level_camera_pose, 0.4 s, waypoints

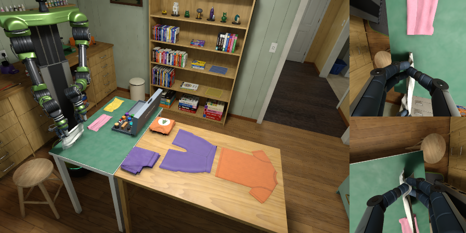R -700 969 1055, -21 98 7, -89 -22 41, 0, tips 0 -6 142, 12 6 144, -12 4 144. L -634 958 1214, -21 98 7, 89 22 -41, 0, tips 0 6 141, 12 -4 144, -12 -4 144. Base. Camera 1895, 3 58 81, 100 -6 0
R325742514479598507411478541000t500500500i500500500m500500500 L341740554479598507589522459000t500500500i500500500m500500500 B500500500

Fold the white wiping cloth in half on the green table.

R331746512480598507411478541001t500517491i500485493m500486493 L347743551479598507589522459000t500485491i500513494m500514493
